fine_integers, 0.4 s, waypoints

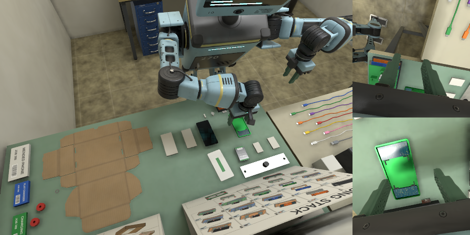R 467 10 58, 0 0 -100, 12 -99 0, 74. L 338 262 172, 0 0 -100, 99 14 0, 36. Base. Camera 901 -342 867, -52 7 -85, 14 99 0
46676,990,5841,-31339,-1928,46,7447,33810,26193,17191,20634,23667,34,3624,0,0,0

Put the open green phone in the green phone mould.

45843,3302,5834,-31372,-1740,-2,7447,33804,26194,17190,20632,23665,30,3624,-17,-14,0
